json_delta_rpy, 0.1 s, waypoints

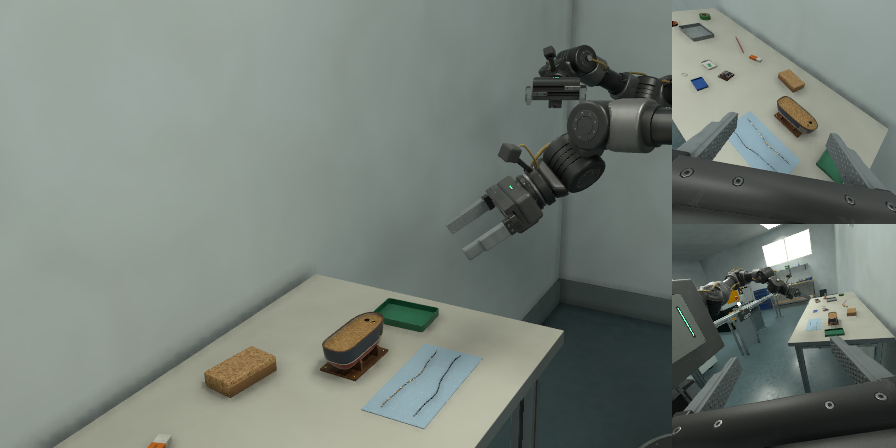R 487 -96 1143, -25 97 -7, 97 25 0, 110. L 429 655 1084, 69 49 -53, 56 -83 -4, 110. Camera 0 1773 1571, 48 -80 -36, -87 -49 -5

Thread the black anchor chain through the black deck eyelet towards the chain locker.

{"right": {"position": {"x": -0.3, "y": -0.1, "z": 0.2}}, "left": {"position": {"x": 1.9, "y": 39.5, "z": -55.2}, "rotation": {"roll": -7.1, "pitch": 4.5, "yaw": 16.4}, "grip": 0.40}}
